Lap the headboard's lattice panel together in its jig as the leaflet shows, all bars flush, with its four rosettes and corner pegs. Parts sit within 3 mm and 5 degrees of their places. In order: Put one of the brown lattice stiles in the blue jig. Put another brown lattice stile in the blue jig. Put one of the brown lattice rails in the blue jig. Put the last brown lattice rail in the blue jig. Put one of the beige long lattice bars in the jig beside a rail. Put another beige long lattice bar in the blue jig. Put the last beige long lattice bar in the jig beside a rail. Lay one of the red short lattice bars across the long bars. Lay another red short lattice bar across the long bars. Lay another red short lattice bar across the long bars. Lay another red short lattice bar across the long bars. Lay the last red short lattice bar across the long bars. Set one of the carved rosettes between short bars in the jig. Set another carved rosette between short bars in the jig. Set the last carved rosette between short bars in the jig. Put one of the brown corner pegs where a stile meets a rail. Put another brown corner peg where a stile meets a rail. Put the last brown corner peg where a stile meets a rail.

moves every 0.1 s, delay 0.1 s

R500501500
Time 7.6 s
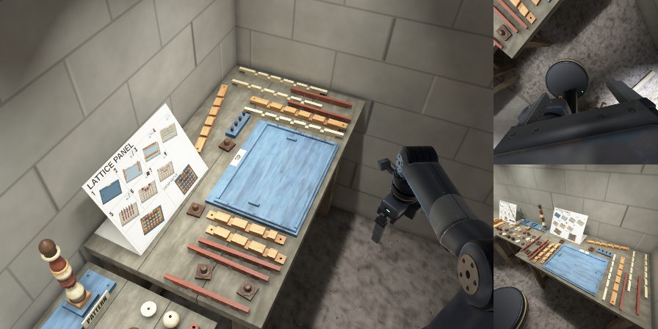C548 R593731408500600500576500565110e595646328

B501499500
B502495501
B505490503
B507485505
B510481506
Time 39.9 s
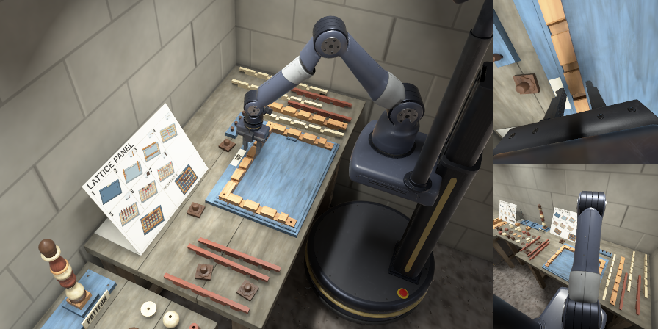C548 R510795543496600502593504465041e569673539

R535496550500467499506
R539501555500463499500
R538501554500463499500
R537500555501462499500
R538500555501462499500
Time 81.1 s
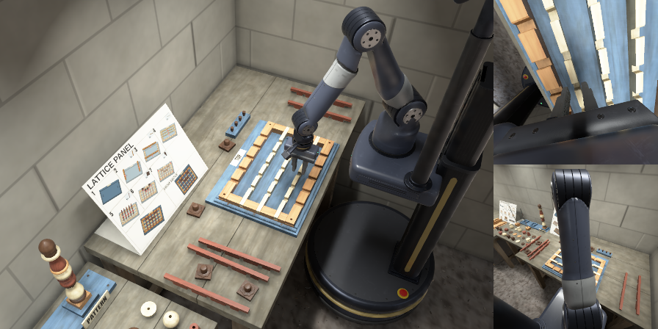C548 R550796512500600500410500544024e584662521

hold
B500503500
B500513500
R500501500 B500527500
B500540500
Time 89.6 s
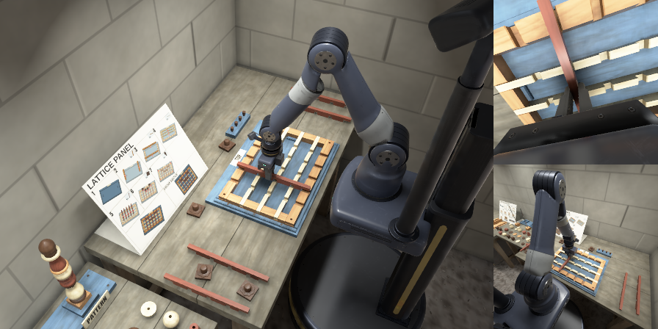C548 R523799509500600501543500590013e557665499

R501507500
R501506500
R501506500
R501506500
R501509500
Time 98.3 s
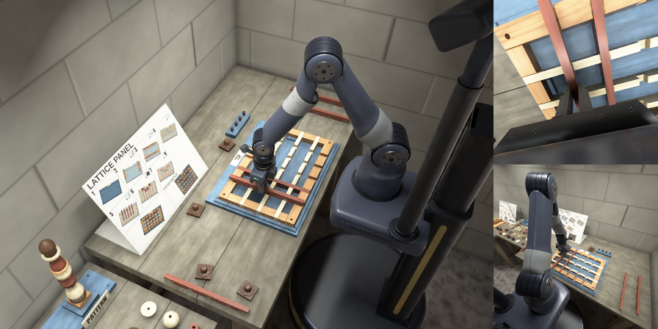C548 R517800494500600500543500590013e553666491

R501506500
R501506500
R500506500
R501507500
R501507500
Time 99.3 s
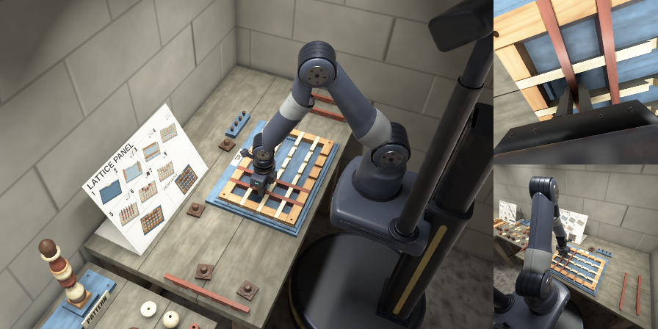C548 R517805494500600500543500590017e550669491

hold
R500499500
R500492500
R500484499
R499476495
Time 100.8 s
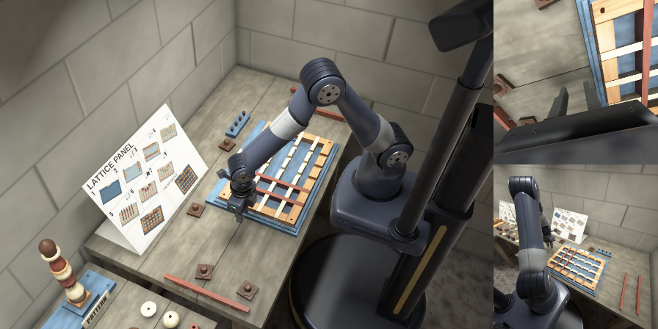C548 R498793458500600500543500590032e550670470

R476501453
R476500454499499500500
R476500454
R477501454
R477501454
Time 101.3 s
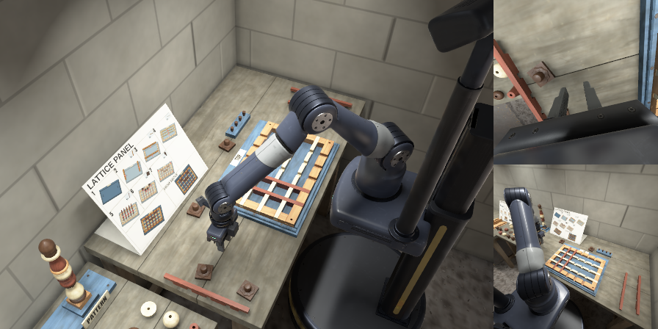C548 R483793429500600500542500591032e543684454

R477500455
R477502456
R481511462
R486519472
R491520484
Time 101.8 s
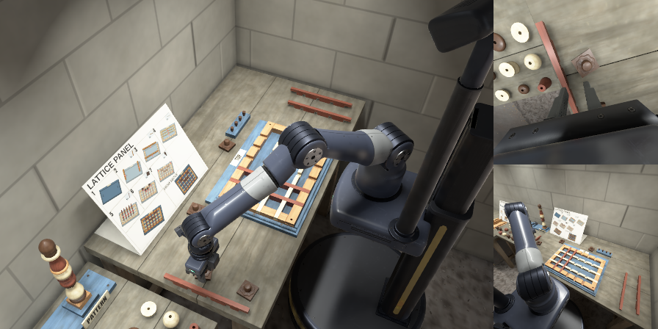C548 R473795407500600500542500591032e538699444

R497517493
R500509498
hold
hold
hold
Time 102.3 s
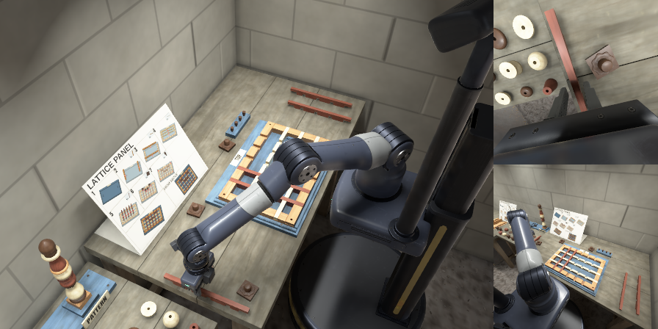C548 R470802402500600500542500591032e536708441

hold
hold
R501500501
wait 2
R501506500
R502513500500499500500
R502515500
R501513500
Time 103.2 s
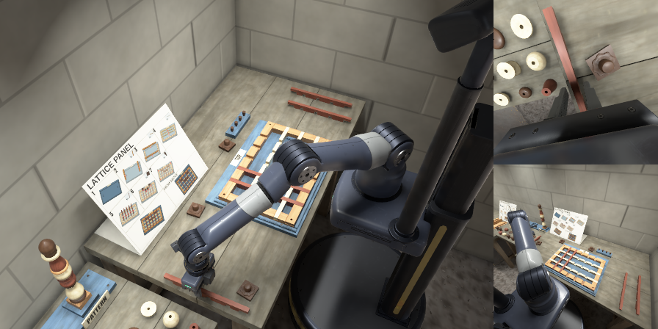C548 R470804402500600500541500591032e536709441

R501508500
R501506501
hold
hold
R501500500500500500468
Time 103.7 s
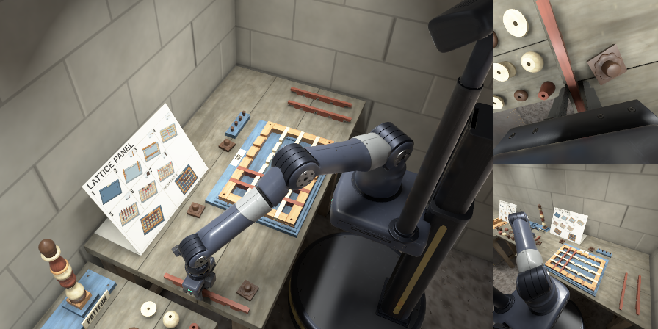C548 R470808402500600500541500591032e535712441

hold
hold
hold
hold
hold
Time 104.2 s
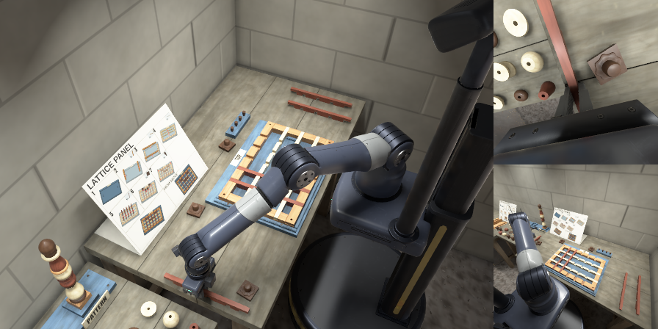C548 R470808402500600500541500591013e535712440

hold
hold
R501491501
R502481503
R507469513
R514463526
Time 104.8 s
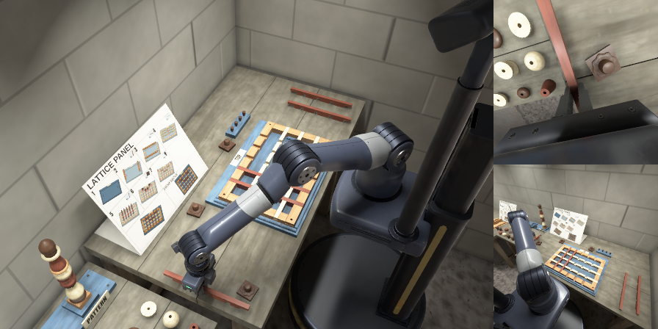C548 R471801404500600500541500591013e537704442

R522470542
R527484553500501500500
R530493558
R531498559
R531501559
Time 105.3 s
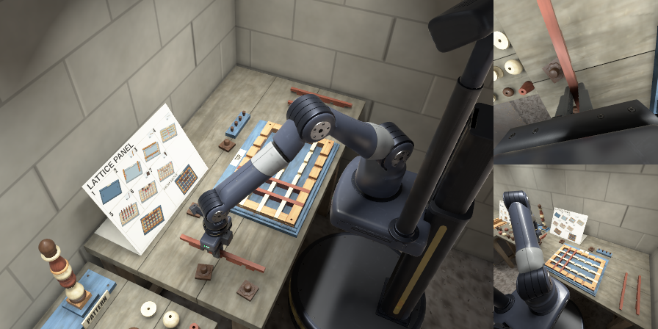C548 R485792432499600499542501591013e545680458

R530501558
R531501559
R531500559
R530500558501501499500
R530501557
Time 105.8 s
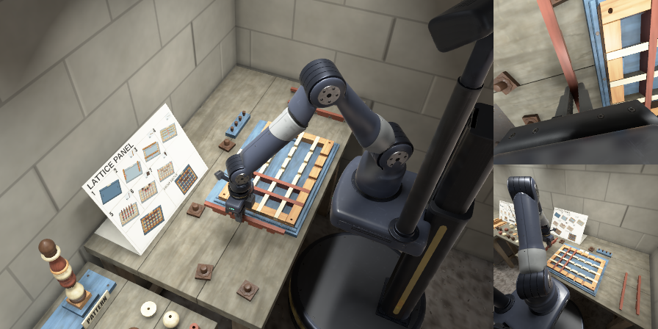C548 R501792464500600500542500591013e552668474

R530501558
R530501559500500500500
R530500559
R530500559
R530501557
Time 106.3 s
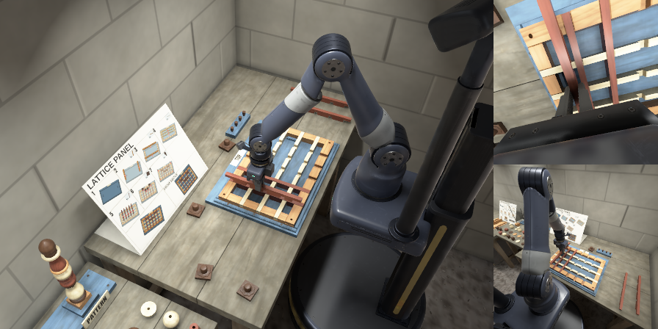C548 R515792493500600499542501591013e558662488

R530501559501501499500
R529501558
R529502557
R528505556
R525509550
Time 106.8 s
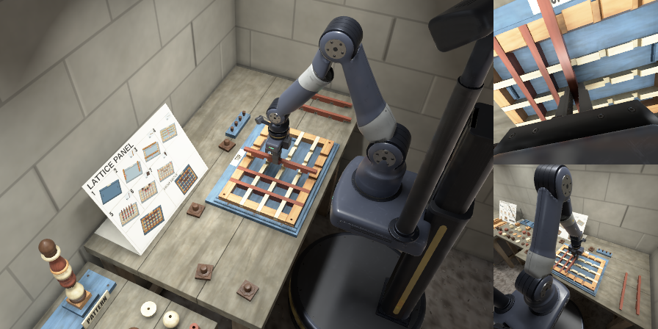C548 R531792525500600500543500590013e566660505

R516512534
R507512516
R502508505500500500500
hold
hold
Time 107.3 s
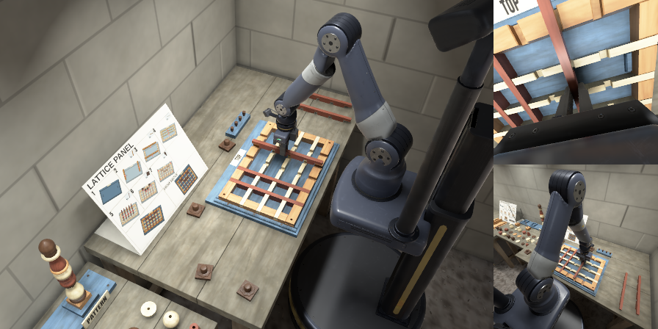C548 R538797537500600500543500590013e567663516

hold
hold
R500501500
hold
hold
R500501499
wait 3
R501505501
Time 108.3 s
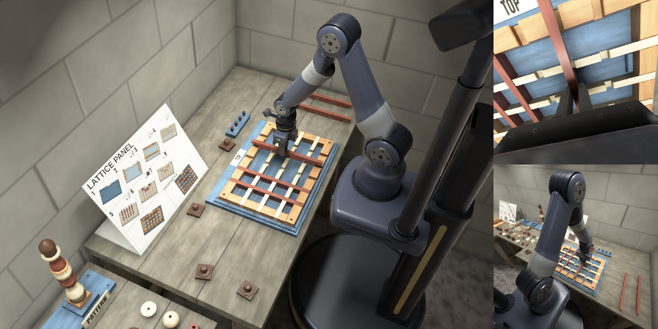C548 R537797537500600500543500590013e567664516

R501509502
R501510501
R501509500
R501507500
R500506500
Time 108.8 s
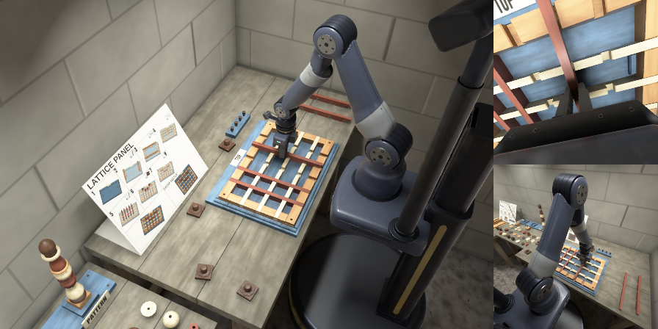C548 R537801537500600500543500590013e564666518

R500506500
R501507500
R501509499
R500507499
R500504499
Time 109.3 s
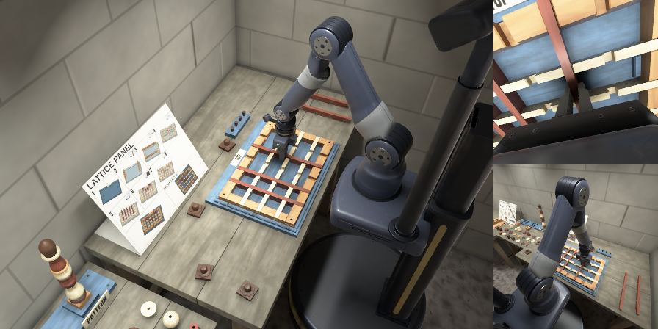C548 R537804538500600500543500590013e562668520

hold
R501502500
hold
R501502500500500500511
hold
hold
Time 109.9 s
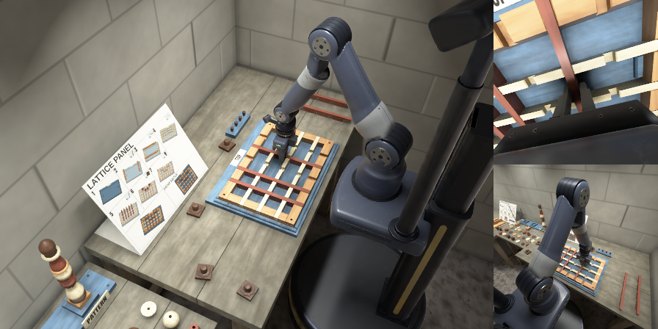C548 R537805538500600500543500590024e562669520

hold
R500500500
R500494500
R501487500
R502482501500502500500
R504482504500506500500
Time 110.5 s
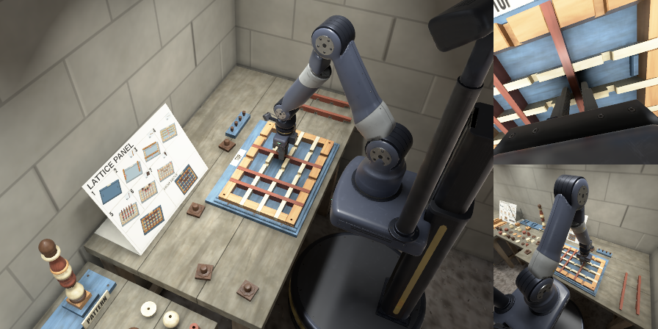C548 R537801538500600500544500590024e564667519

R509489513500517500500
R514497521500528500508
R517500526500534500500
R519501527501536500500
R519501528501537500500
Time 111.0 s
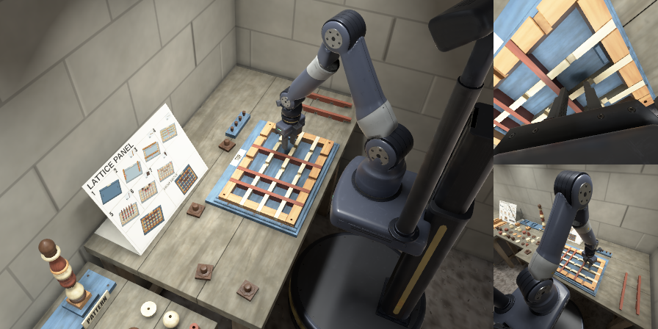C548 R544797547500600500578500562032e571664521

R519501528500538500500
R519501528500538500500
R519501528501537500500
R518501528501537500500
R519501527500537500500
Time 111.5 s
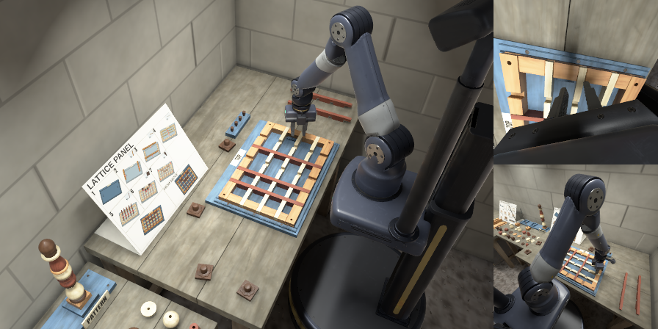C548 R554797563500600500600500496032e577665529

R519501528500538500500
R519501528501537500500
R519501528501537500500
R519501528500537500500
R518501528500538500500
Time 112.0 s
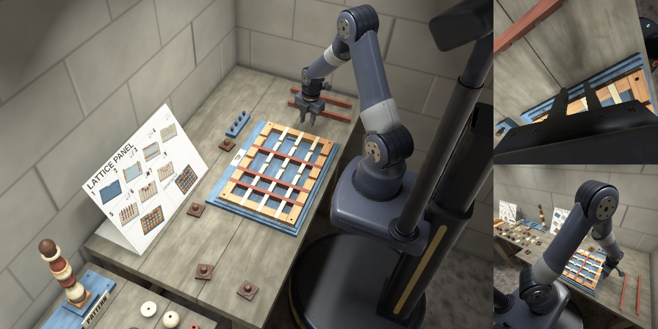C548 R564797579500600500572501431032e584668537

R518501527500537499500
R519500527501537499500
R519500528501537500500
R519501527500537500500
R519502528500538500500
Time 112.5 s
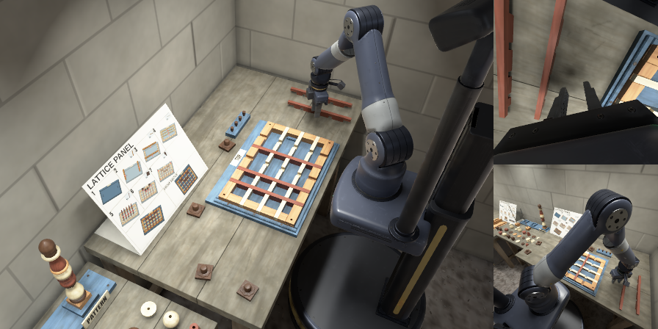C548 R575797596500600500503500400032e591673546

R517505526501535500500
R515509523501531500500
R510512514500521500500
R505512507500510500500
R502508502501503500500
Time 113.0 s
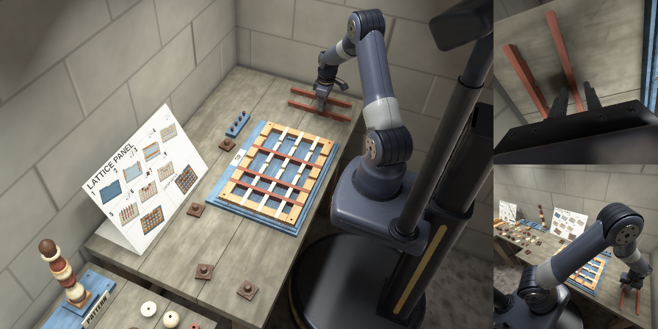C548 R582801606500600500458499409032e595678552

R501503500
hold
hold
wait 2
R501507501
R501513502
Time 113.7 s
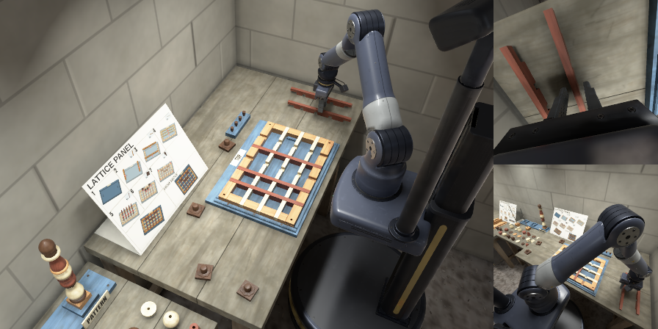C548 R582803606500600500457500410032e595680554

R501515501
R501513500
R501509499
R500506499
hold
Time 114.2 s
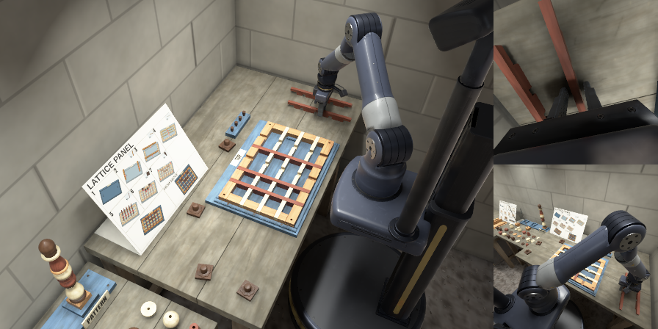C548 R582808607500600500457500410032e594684557

hold
R500500500500500500468
hold
hold
hold
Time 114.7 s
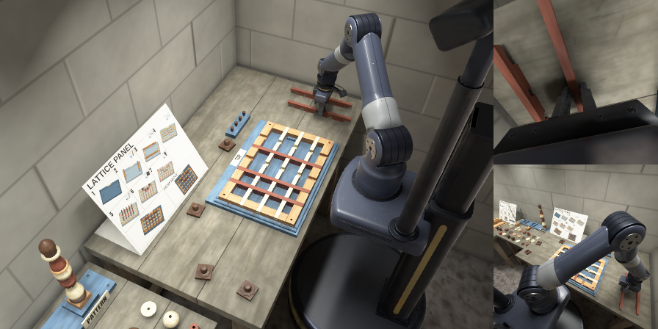C548 R582809607500600500457500410017e594684557

hold
hold
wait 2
R500492498500498500500
R498482495500494500500
R493472489500483500500
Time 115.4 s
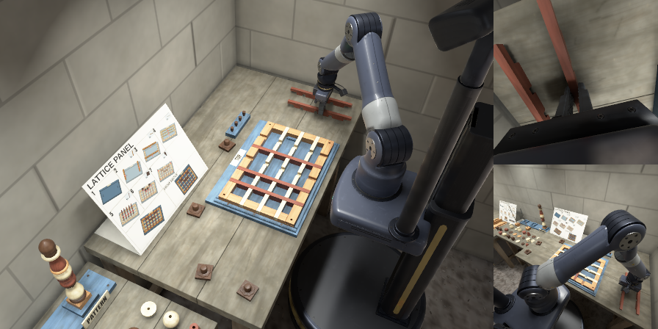C548 R582806607500600500459500409013e594683556

R488468482500473500500
R485477479500467500500
R485490477499464500500
R485498477499463500500
R485500477500463500500
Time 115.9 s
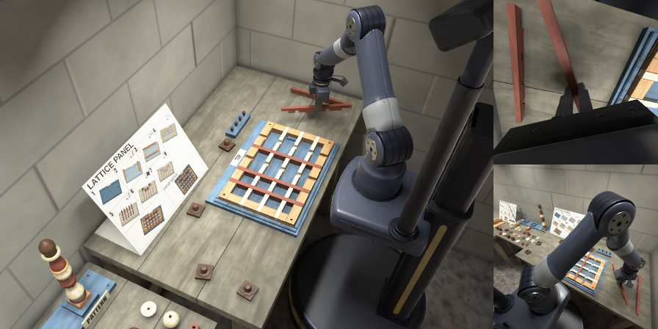C548 R574795595500600500521500402013e591671545

R484500477500462500500
R484500477500462500500
R484501477500463500500
R485501477499464500500
R485501477499462501500
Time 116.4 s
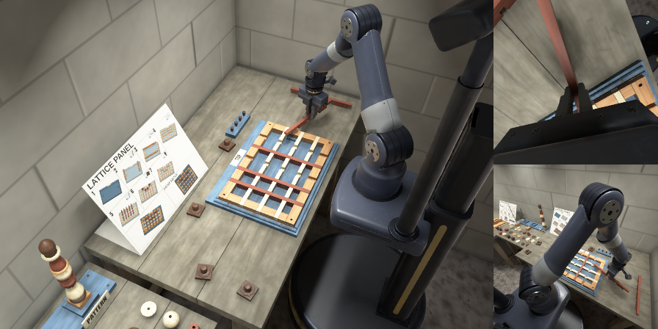C548 R566795584500600501575500434013e587668540

R484501477500462501500
R485501477500463500500
R485501477500463500500
R484500478500463500500
R485500478500464500500
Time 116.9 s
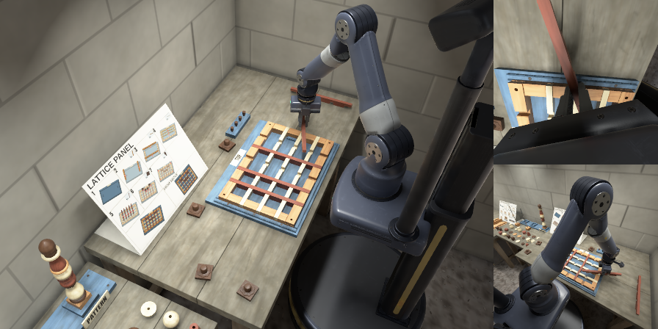C548 R557795570500600501600500508013e581665532

R485501478499463500500
R485501477499463500500
R485501477500463500500
R485501477500464500500
R485502479499465501500
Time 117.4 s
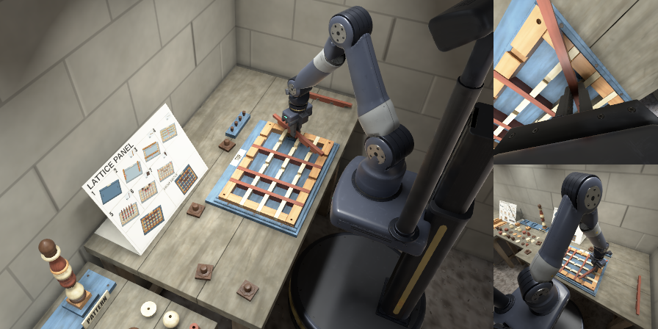C548 R548795557500600501571500571013e575664526

R487504481499469500500
R492506488500480500500
R497507494500490500500
R500505498
hold
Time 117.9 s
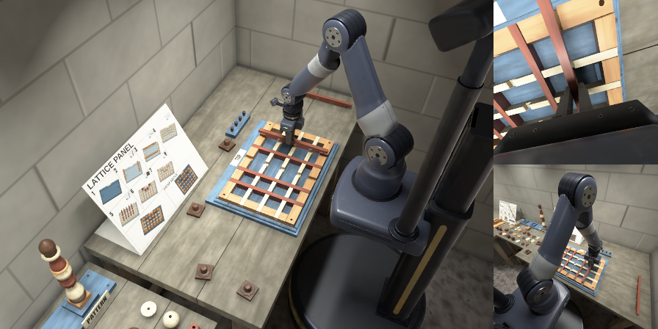C548 R544797552500600500544500590013e572665524

hold
hold
hold
R500501500
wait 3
R501505501
R501509501
R501510501
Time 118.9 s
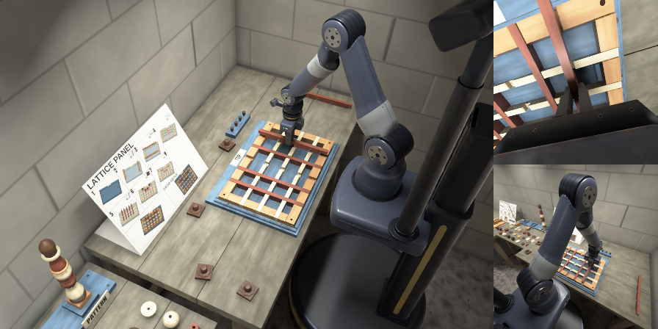C548 R544799552500600500544500590013e571666526

R501508500
R500507500
R500506500
R500506500
R501507500
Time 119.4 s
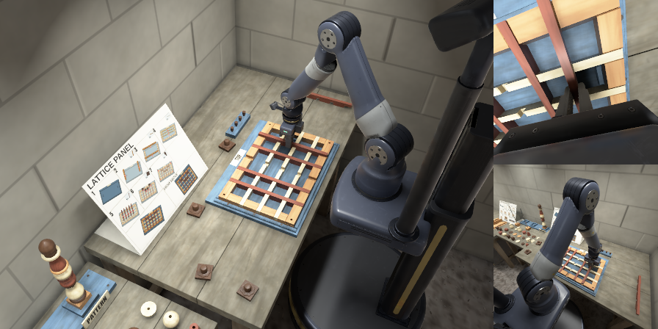C548 R544802552500600500544500590013e569668527

R500508499
R501507499
R501505500
hold
hold
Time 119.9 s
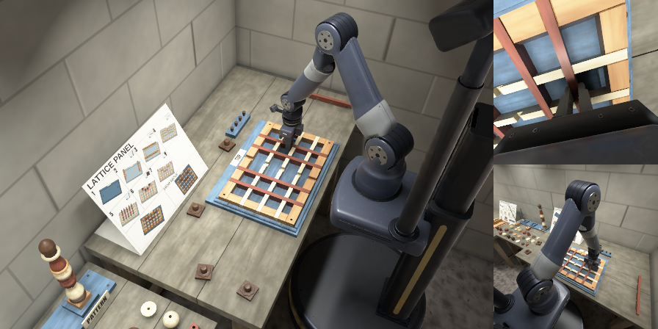C548 R544805552500600500544500590013e568670529

R501503500500500500511
hold
hold
hold
R500496500
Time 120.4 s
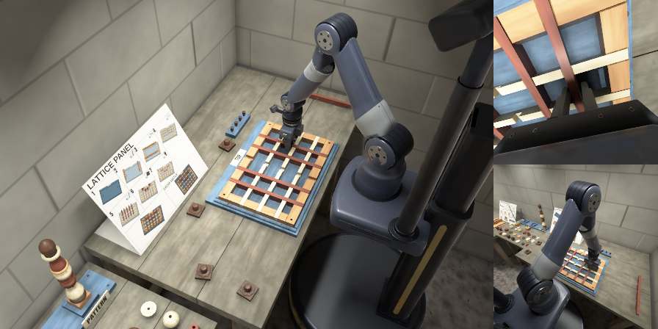C548 R544805552500600500544500590024e567670529

R500488500
R501479500500501501500
R502472502500503501500
R506475509500511500500
R511488519500522500500
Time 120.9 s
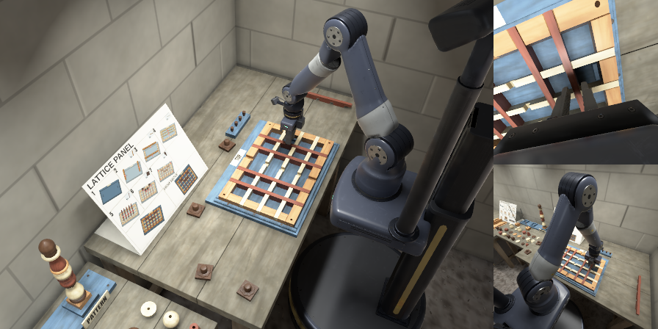C548 R545794554499600500551500586024e574663524

R516498527500531500508
R518501531500536500500
R518501532500537500500
R518500532500537500500
R519500532500537499500
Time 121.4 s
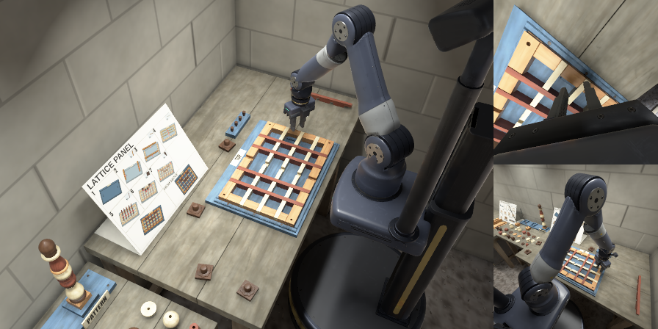C548 R553793569499600500590501544032e579664530

R519501532501538499500
R518501531501538500500
R517501531500537500500
R518501532500537500500
R518501531501537500500
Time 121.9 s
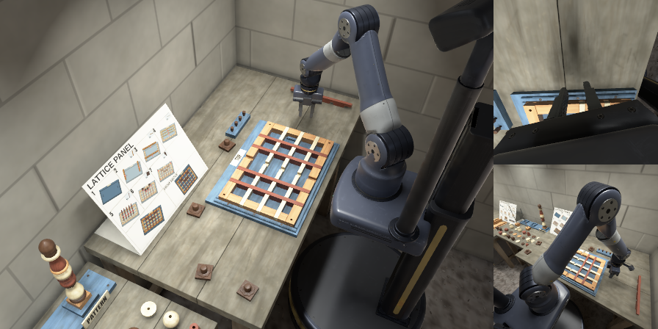C548 R563793586500600500597500474032e585668539

R518501531501538500500
R518501531500537500500
R518500531500537500500
R518500531500536500500
R518501531501537500500
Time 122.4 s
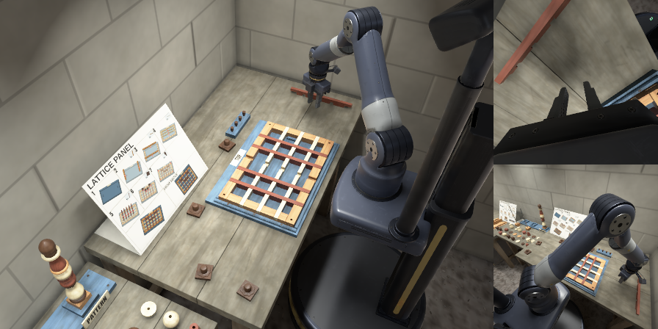C548 R574793606499600500550500414032e591675549

R518501531501538499500
R518500531500537499500
R518501531500537500500
R517506530501536500500
R516515528501534500500
